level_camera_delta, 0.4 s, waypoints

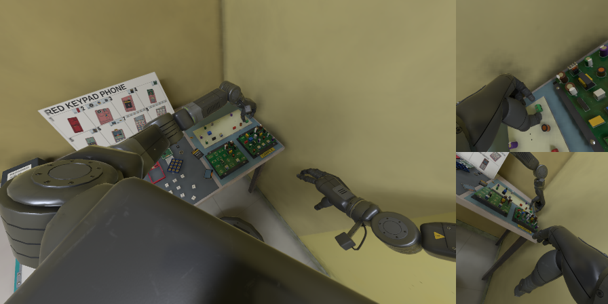R 278 519 166, -12 95 27, -37 -30 88, 96, tips 15 -12 123, 21 106 124, 4 106 125, -13 107 122, -28 104 102. L 100 585 579, 0 100 0, -83 0 -56, 15, tips 15 -26 125, 15 -68 125, 7 -44 74, -10 -40 66, -22 -39 59. Base. Head 26 57. Camera 1424, 0 85 53, 100 1 0

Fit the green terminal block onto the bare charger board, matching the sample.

R500500500 L499500500500500500499t500500500i500500501m500500500r500500499l500500500 B500500500
